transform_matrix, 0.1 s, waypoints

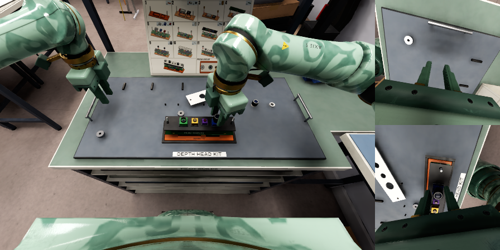R 418 -89 103, -1 0 -100, -94 -34 1, 31. L 498 261 107, 0 1 -100, 100 -2 0, 29. Base. Head 0 58. Camera 172 0 452, 53 0 -85, 0 -100 0
right matrix: 0.344 -0.939 -0.009 0.418 -0.939 -0.344 0.003 -0.089 -0.006 0.007 -1.000 0.103; gripper: 0.031
left matrix: 0.021 1.000 0.000 0.498 1.000 -0.021 0.008 0.261 0.008 0.000 -1.000 0.107; gripper: 0.029
base: 0.000 0.000 0.000
head: 0.000 1.013

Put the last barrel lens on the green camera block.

right matrix: 0.342 -0.940 -0.007 0.418 -0.940 -0.342 0.004 -0.090 -0.006 0.005 -1.000 0.122
left matrix: 0.020 1.000 -0.004 0.498 1.000 -0.020 -0.007 0.276 -0.007 -0.004 -1.000 0.109
base: -0.001 0.000 0.000
head: -0.002 1.010
